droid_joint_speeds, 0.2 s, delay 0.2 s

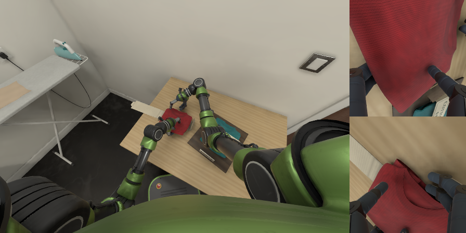R joints 3 28 70 66 -105 92, 611 -97 42, -7 41 -91, 15 -90 -41, 67, tips 0 -44 145, 12 43 147, -12 39 146. L joints -30 -8 116 27 -47 152, 456 -66 36, 26 -34 -91, 56 -71 42, 67, tips 0 44 146, 12 -37 146, -12 -43 147. Torso joints 576. Base. Camera 101 -10 767, 51 -8 -85, -15 -99 0

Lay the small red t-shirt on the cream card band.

[0.00, 0.00, 0.00, 0.00, 0.00, 0.00, 0.47, 0.000, 0.000, 0.000, 0.000, 0.000, 0.000, 0.000, 0.010, -0.002, 0.01, 0.00, 0.00, 0.01, -0.01, -0.01, 0.45, 0.000, 0.000, 0.000, 0.000, -0.007, 0.002, 0.000, -0.006, -0.003, 0.000, 0.000, 0.000, 0.00]
